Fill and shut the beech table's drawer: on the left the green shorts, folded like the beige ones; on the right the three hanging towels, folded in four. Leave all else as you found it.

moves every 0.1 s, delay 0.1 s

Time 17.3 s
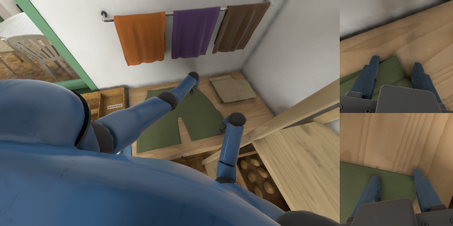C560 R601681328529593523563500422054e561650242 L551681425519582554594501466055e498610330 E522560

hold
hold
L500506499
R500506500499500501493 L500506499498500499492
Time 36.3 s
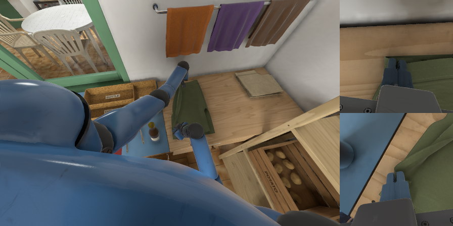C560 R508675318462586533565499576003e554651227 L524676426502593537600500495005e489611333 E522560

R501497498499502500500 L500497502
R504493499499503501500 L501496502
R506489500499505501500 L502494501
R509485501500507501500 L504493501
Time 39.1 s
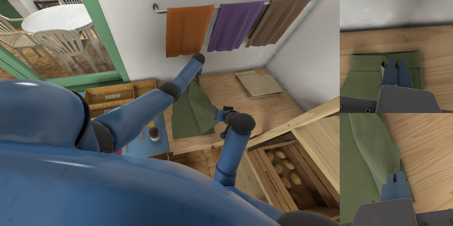C560 R571639332506576565599500490003e558650238 L546659427504590544600500492005e500600334 E522560

R521497504502506499500 L507497500501501500500
R514498503501504500500 L505498500
R507498501
R502499500500501500500
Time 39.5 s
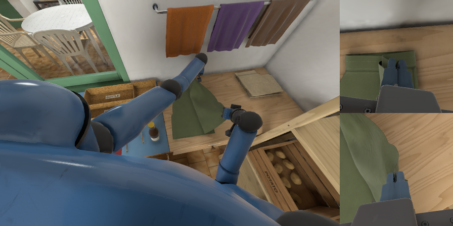C560 R579638334511575566598500483003e559650240 L549658427504589545600500492005e502596334 E522560

hold
hold
hold
hold
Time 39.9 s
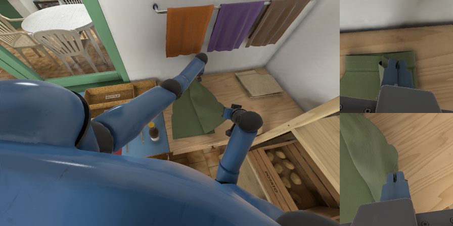C560 R580637334512575566598500482003e559650240 L549658427504589545600500492005e503596334 E522560

hold
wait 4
R501497500501501499500 L502498500501500500500
R503494500502502499500 L504496500502501500500
R504490501503503499500 L507493500504502499500
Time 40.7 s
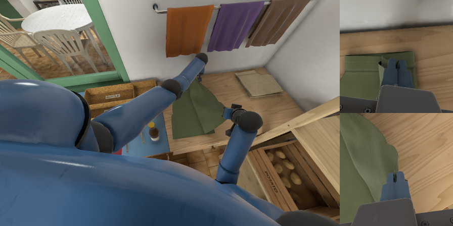C560 R580637334513574566598500481003e559650240 L550658427504589546600500491005e503596334 E522560

R506487502504503499500 L509491501505503499500
R507485502504504499500 L511490501506503499500
R509484502504505499500 L512488502507504499500
R509483503505505499500 L512488502508504499500
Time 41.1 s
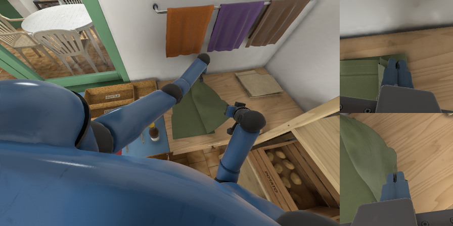C560 R583632335517570569597500477003e560650242 L553655427507585552599499488005e503600332 E522560

R509483503505504498500 L513488501508504499500
R509483502505504498500 L513488501507504498500
R509483502505505498500 L513488501507504498500
R509483502505505498500 L513488502507504499500
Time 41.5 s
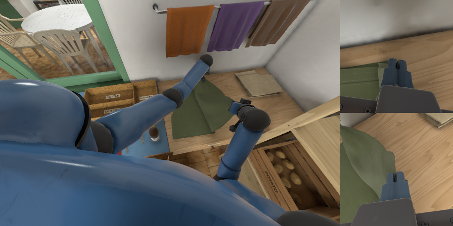C560 R587624336524564573595499470003e561649245 L560649428513578561598499481005e504604329 E522560

R508483502505504499500 L512488502507504499500
R508484502505504499500 L511489501507504499500
R507486502504504499500 L510491500506504499500
R505489501503503499500 L508493500505503499500
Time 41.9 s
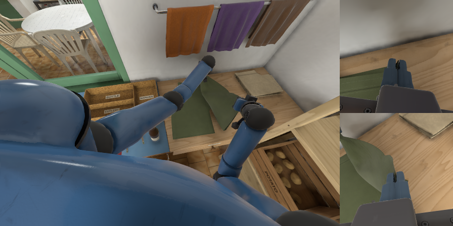C560 R591617337530558576593500463003e562648248 L565644429517571568597500475005e505606327 E522560

R503493501502502499500 L505495501503502499500
L502497501
R500499500
hold
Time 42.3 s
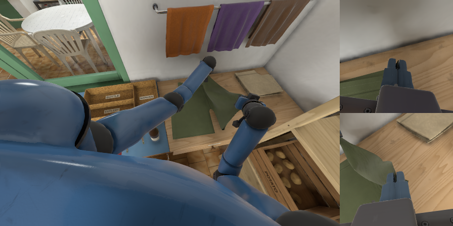C560 R592614338532556576592500461003e562648249 L567642429520568570596500473005e505607326 E522560

hold
R496502498500499500500 L498501499
R492504497499498500500 L495502499499500501500
R486506495498496501500 L492504499497499501500
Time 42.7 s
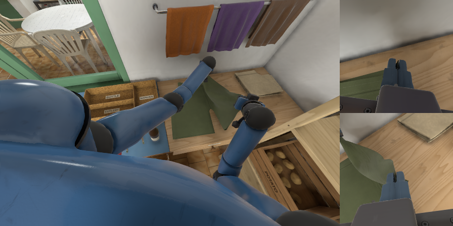C560 R591615337531556576592500462003e562648249 L567643429520568570596500473005e505607326 E522560

R482509494497494501500 L489506499496498501500
R479511493496493501500 L487508499495498501500
R476513493495492501500 L487509499495498501500
R475514493495492501500 L486510498494497501500
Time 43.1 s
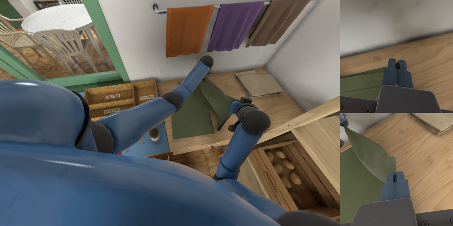C560 R583619335523561576596499471003e560649245 L561646429517573566597500476005e503608326 E522560

R476514493495492501500 L486510498494497501500
R477513493495492501500 L487509499495498501500
R477513493495492501500 L488509499495498501500
R477514493495492501500 L488509498494497501500
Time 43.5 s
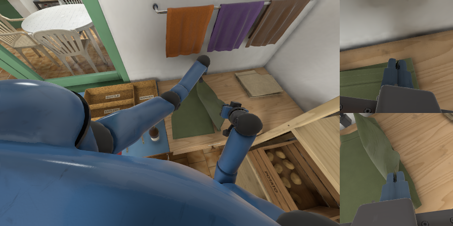C560 R573625332515566574598499481003e558650241 L556650428513578561598500479005e501608328 E522560

R477514493495491501500 L488508498494497501500
R478514493495491501500 L488508498495498502500
R478513494496492501500 L489508499495498502500
R479513495496492501500 L490509499495498501500
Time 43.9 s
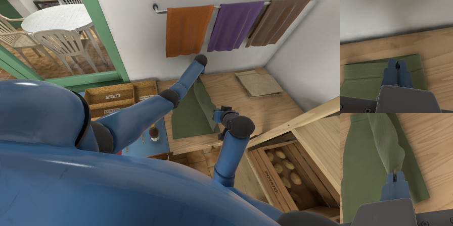C560 R562632329503572569600499496003e556650237 L550654427509584554599500484005e500607330 E522560

R479513495496491500500 L490508499496498500500
R479513495497491500500 L490509499497498500500
R480513495497491500500 L490508499498499500500
R480513495497491499500 L490508498498499500500
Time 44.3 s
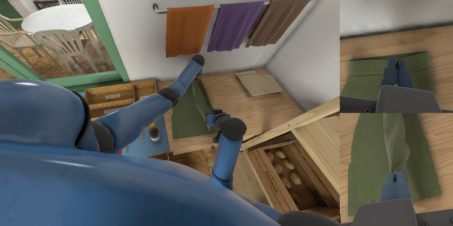C560 R553638327495575565600500508003e555651233 L546658427507587549599500487005e499606331 E522560

R480513495497491499500 L491508498497498501500
R481513495497491500500 L492508499497498501500
R482513495496491500500 L492508500497499500500
R481514495496491500500 L492508499497499500500
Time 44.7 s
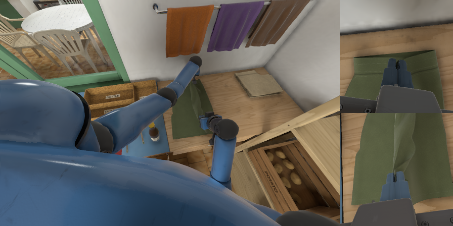C560 R545644325487579560598499522003e555651230 L542662427505589546599500489005e497606332 E522560

R481514496497491499500 L492507499497498500500
R482514496497491499500 L492508499497498500500
R483513495497490500500 L493508499498499501500
R484514496497491500500 L493507499498499501500
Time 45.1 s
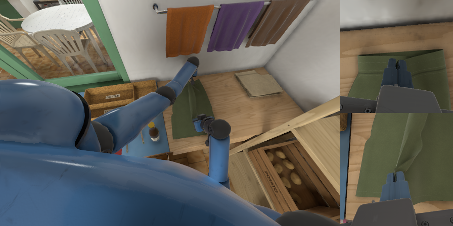C560 R536651324480582554594500535003e555651229 L539666426504591542600500491005e496605333 E522560

R484515496498491499500 L494506499498499500500
R484515496498490499500 L494507499498499500500
R484515495498491499500 L493507500498499500500
R485516495499491499500 L494506500499499500500
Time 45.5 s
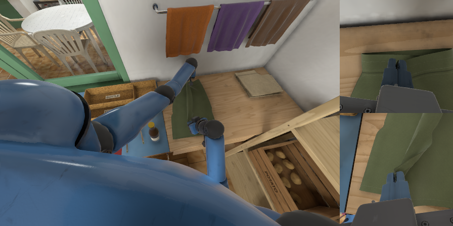C560 R530657322475583549588500547003e555651227 L536669426503592539600500492005e495605334 E522560

R485517496499490500500 L494506500499499500500
R486516496498490500500 L495507499499499500500
R486516496498491499500 L495506500498499500500
R486517495498491499500 L495506500
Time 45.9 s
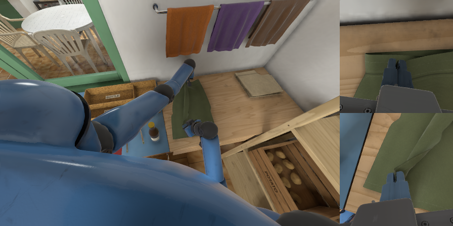C560 R524664321469585543581500559003e555651226 L534672426503593537600500493005e494604335 E522560

R487517495498491499500 L495505500499499500500
R489516496499491499500 L496506500499498500500
R490514496499492500500 L497504500
R493511497498494500500 L497502501
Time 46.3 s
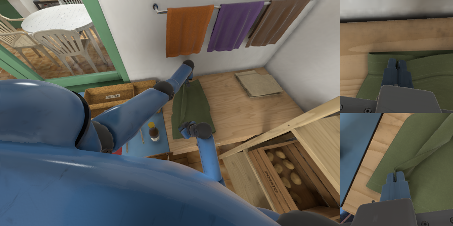C560 R518672319465586537572499569003e555651225 L532675426502594535600500495005e494601337 E522560

R495507497 L498502501499500500500
R497503498499498500500 L499500501
hold
hold
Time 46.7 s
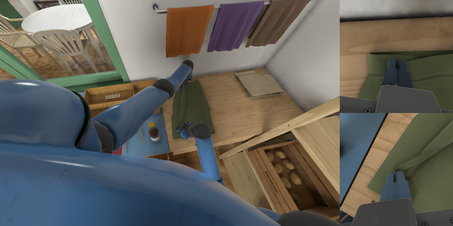C560 R516675319463586535568500573003e555651225 L531676426502594533600500495005e494599338 E522560

hold
R498499497499500500510 L498498501501499500510
R497499497499500500521 L496498501501500500519
R496499497 L495499500501500500500
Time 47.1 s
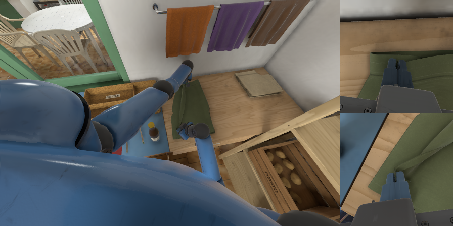C560 R515675318463586534568500573003e555651225 L530676425501594534600500495005e494600337 E522560

R496499497500500500528 L495499499501500500527
R496499498500500500500 L495500498501500500500
R496499498500500500512 L496499499501500500512
R496499498 L496499499
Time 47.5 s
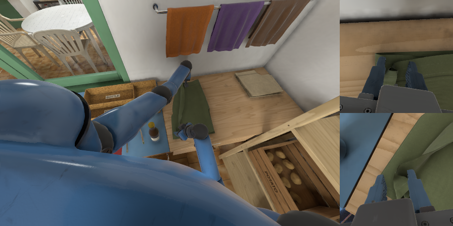C560 R514675317463587534568500573036e555651225 L529676425502594535600500495036e492606335 E522560

R496499498500500500512 L496499499501500500512
R496499498 L495500499
R496499498 L495500499
L497499500
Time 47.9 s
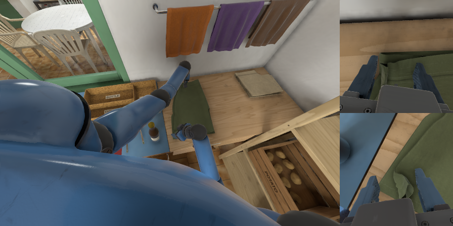C560 R512675317463587534568500573060e555651225 L526676425502593536600500495060e490610333 E522560

hold
hold
R500500499
hold
hold
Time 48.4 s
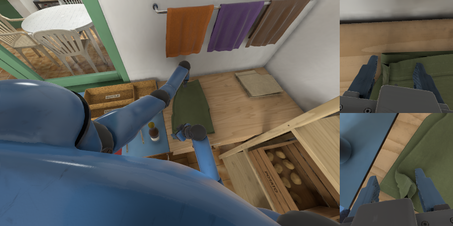C560 R511675316463587534568500573060e555651225 L526676425502593536600500495060e489611333 E522560

R499500499
R498501498
R497503496
R496504495
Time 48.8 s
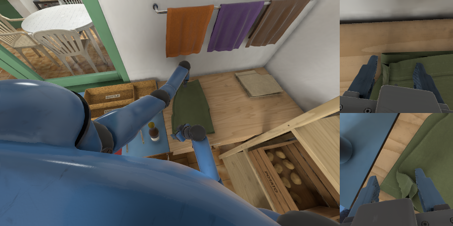C560 R511675316463587534568500573060e555651224 L526676425502593536600500495060e490611333 E522560

R495503493
R493501491
R492501491
R493501491
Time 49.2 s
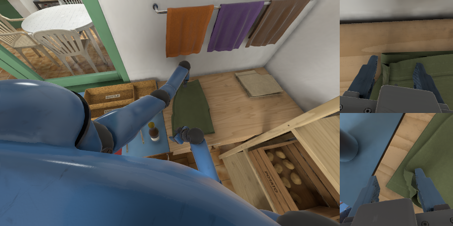C560 R508676312463587534568500573060e556651222 L526676425502593536600500495060e489611333 E522560

R493500491
R493500492
R494500493
R496500495
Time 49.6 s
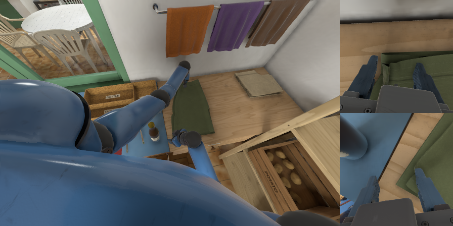C560 R505677309463587534568500573060e557651220 L526676425502593536600500495060e489611333 E522560

hold
R499500499
hold
hold
R500498500
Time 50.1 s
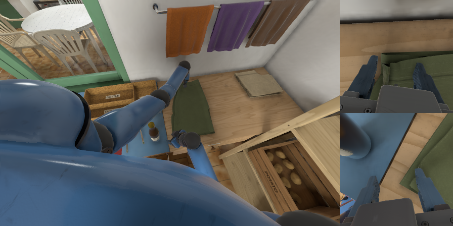C560 R504677308463587534568500573060e558651219 L526676425502593536600500495060e489611333 E522560

R500493500500502500500
R501486501500504500500 L500499500
R503478502500506500500 L500498500500499500500
R505472504500508500500 L500497500
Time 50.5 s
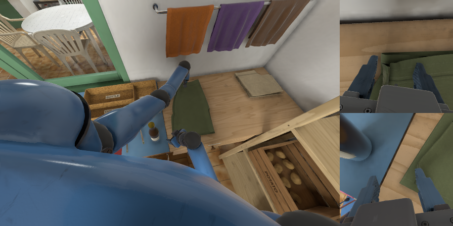C560 R504672308465587536571500571060e557651220 L526676425502593536600500495060e489611333 E522560

R508475506500510500500
R513481508500512500500 L499498500
R520485512500512500500 L499498500
R526487516500513500500 L499497500
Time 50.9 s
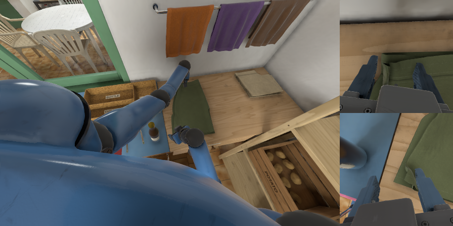C560 R509662311471586541581500558060e556651224 L526675425501593536600500496060e490611333 E522560

R532490519500513500500 L499497500501499500500
R536492522500512500500
R539493524500512499500 L500498500
R540495523500512499500 L500497500
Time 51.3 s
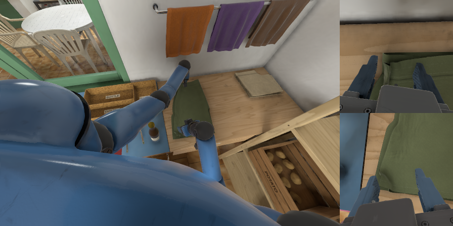C560 R524658320479586546591501542060e554651228 L525674425501593537600500497060e489612333 E522560

R539496522500513500500 L499497500
R538498522500513500500 L499497500
R536499520499512499500 L500497500500499500500
R535499519499512499500 L500497500
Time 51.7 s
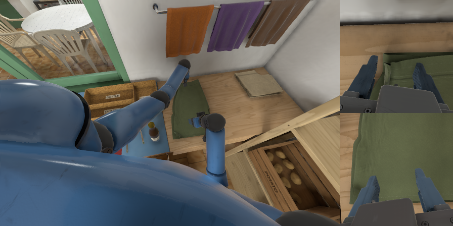C560 R541657330488587548597501524060e554651235 L525673425501593537600500497060e489612332 E522560

R534500518499513500500 L499497500
R534501518499513500500
R534501518499512499500 L499498500
R535501518499512499500 L500497500501499500500
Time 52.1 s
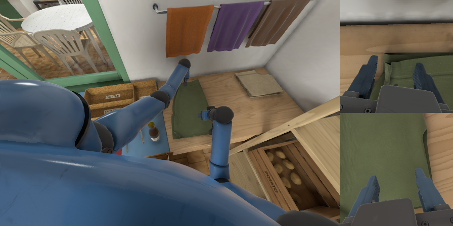C560 R557657338497588548600501505060e556650242 L525672425501593537600500497060e489612332 E522560

R535502518499513500500 L500497500
R534502517499513500500 L500497500
R531503515499511499500
R527503513499509499500 L499498500
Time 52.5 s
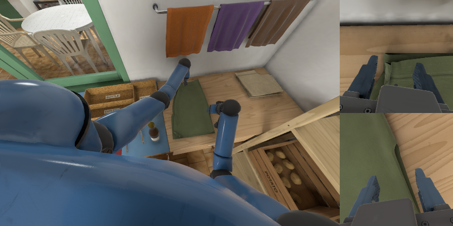C560 R572658346506589546599501486060e559648250 L525671425500593537600500498060e489612332 E522560

R520502510499507500500 L499498500
R514502506500505500500
R507501503
R502500500500501500500
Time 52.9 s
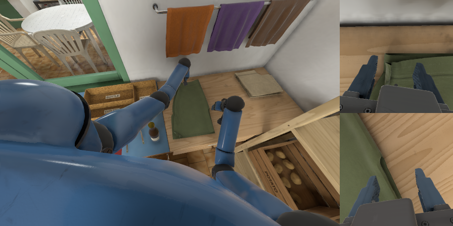C560 R580659349510589544597500477060e561646255 L525670425500593537600500498060e489612332 E522560

hold
hold
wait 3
B500499501
L501499499 B501499502
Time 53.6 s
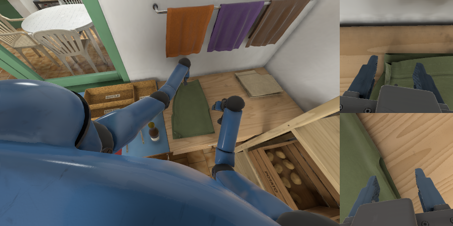C560 R580659349510589544597500476060e561646255 L525670425500593537600500498060e489612332 E522560

R500499500 B501498503
L502500499500501500500 B501497503
B502496504
L502499498500501500500 B503496505
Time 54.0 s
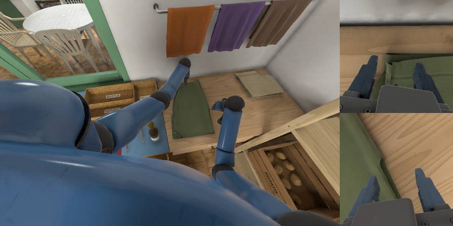C560 R580659349510589544597500476060e561646255 L525670425501593537600500497060e489613332 E522560

L503499498500501500500 B503495506
L503500498500501500500 B503494506
L503500498500502500500 B503493507
L504500498 B503493508
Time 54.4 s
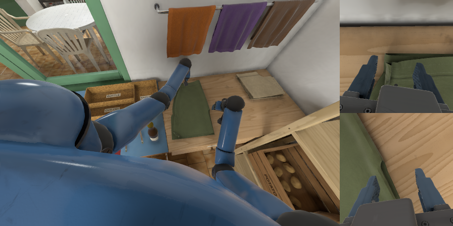C560 R580659349510589544597500476060e561646255 L526670424501593537600500496060e489613331 E522560

L504500497500502500500 B504492509
L504500497500502500500 B504492510
L504500497500502500500 B504491511
L504500497500502500500 B505491511
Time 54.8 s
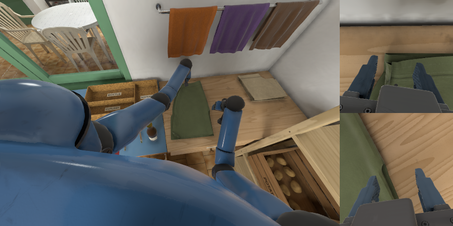C560 R580659350510589544597500476060e561646255 L528670424502593537600500493060e490614331 E522560

L505499497500502500500 B506490511
L506499497500503500500 B506489512
L505500497500503500500 B505488513
L505500496500502500500 B505488514
